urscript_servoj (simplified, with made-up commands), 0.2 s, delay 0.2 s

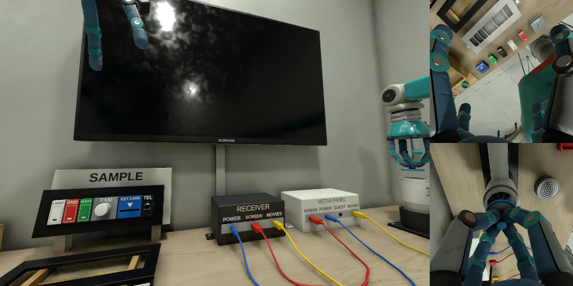R joints 88 97 -85 49 104 -98 -155, 382 -728 195, -1 -1 -100, -59 81 0, 7, tips 0 -11 123, 11 0 123, 0 10 123, -9 0 123. L joints 136 50 -81 95 -45 97 -13, 346 78 361, 0 0 -100, 0 -100 0, 126, tips 0 73 123, 73 0 123, 0 -73 123, -73 0 123. Torso joints 328. Base. Camera 161 -28 218, 94 -32 9, -32 -95 0
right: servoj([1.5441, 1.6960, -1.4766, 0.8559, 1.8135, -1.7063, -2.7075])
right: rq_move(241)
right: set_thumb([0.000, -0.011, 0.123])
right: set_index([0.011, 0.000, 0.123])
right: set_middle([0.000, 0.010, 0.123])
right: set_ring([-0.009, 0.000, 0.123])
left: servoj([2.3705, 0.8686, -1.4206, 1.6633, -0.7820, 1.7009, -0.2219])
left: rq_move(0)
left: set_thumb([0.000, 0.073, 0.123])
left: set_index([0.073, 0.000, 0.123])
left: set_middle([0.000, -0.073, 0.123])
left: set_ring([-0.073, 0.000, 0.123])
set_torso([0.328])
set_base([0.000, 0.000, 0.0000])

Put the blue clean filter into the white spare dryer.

right: servoj([1.5132, 1.7027, -1.4787, 0.8733, 1.8346, -1.6767, -2.7053])
right: rq_move(255)
right: set_thumb([0.000, -0.001, 0.118])
right: set_index([-0.003, -0.001, 0.115])
right: set_middle([0.001, -0.003, 0.116])
right: set_ring([0.005, -0.001, 0.116])
set_base([0.000, 0.000, -0.0005])
